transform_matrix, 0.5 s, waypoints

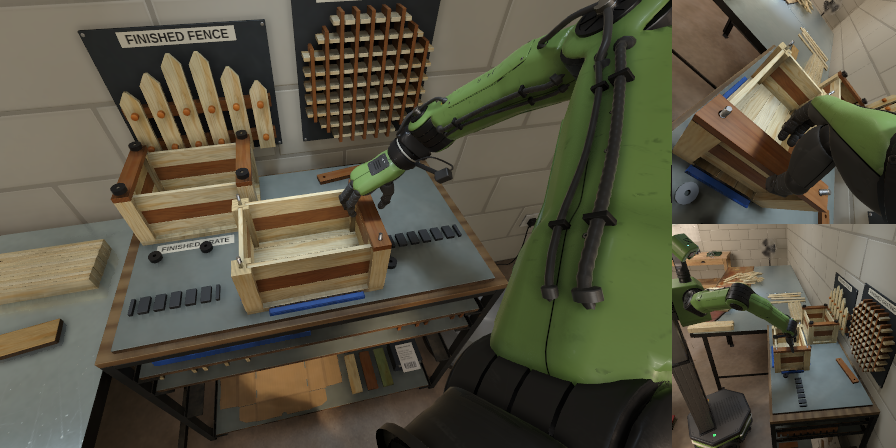R 493 -396 1031, 18 -10 -98, 39 92 -2, 51, tips 15 14 125, 24 80 126, 6 80 126, -10 40 66. Base. Head -35 47. Camera 115 -46 1521, 56 -39 -73, -58 -82 0
matrix: -0.904 0.389 0.179 0.493 0.376 0.921 -0.101 -0.396 -0.204 -0.024 -0.979 1.031; gripper: 0.051; thumb: 0.015 0.014 0.125; index: 0.024 0.080 0.126; middle: 0.006 0.080 0.126; ring: -0.010 0.040 0.066
base: 0.000 0.000 0.000
head: -0.614 0.819

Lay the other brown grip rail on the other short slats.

matrix: -0.907 0.396 0.144 0.496 0.396 0.918 -0.029 -0.402 -0.144 0.030 -0.989 1.061; gripper: 0.054; thumb: 0.015 0.012 0.125; index: 0.024 0.081 0.126; middle: 0.006 0.081 0.126
